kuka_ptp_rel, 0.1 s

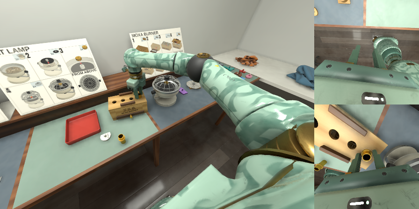R joints 100 26 -94 62 123 -103 34, 632 -202 110, 1 0 -100, 56 -83 1, 35. L joints 1 118 19 122 148 -100 56, 385 365 260, 0 2 -100, -20 -98 -2, 38. Torso joints 267. Base. Head -32 45. Camera 166 -43 504, 61 -37 -70, -52 -85 0

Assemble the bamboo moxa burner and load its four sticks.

R: PTP_REL {A1 0.71, A2 0.11, A3 0.03, A4 0.39, A5 0.74, A6 -0.80, A7 0.62}
L: PTP_REL {A1 0.05, A2 -0.03, A3 -0.03, A4 0.02, A5 0.00, A6 -0.02, A7 0.01}
